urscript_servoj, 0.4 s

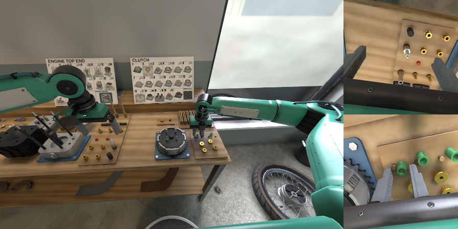R joints 88 43 -96 108 -94 84 67, 549 -180 38, 0 0 -100, -3 -100 0, 29. L joints 113 58 -98 125 106 -92 65, 452 249 201, 1 0 -100, 2 100 0, 110. Torso joints 553. Base. Camera 139 -5 544, 76 -5 -65, -7 -100 0
servoj([1.5307, 0.7462, -1.6708, 1.8905, -1.6435, 1.4604, 1.1761]) # right
rq_move(189) # right
servoj([1.9640, 1.0188, -1.7082, 2.1852, 1.8416, -1.6092, 1.1416]) # left
rq_move(1) # left
set_torso([0.553])
set_base([0.000, 0.000, 0.0000])

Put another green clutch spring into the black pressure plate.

servoj([1.5134, 0.7446, -1.6789, 1.8853, -1.6622, 1.4448, 1.1757]) # right
set_base([0.000, 0.000, -0.0002])
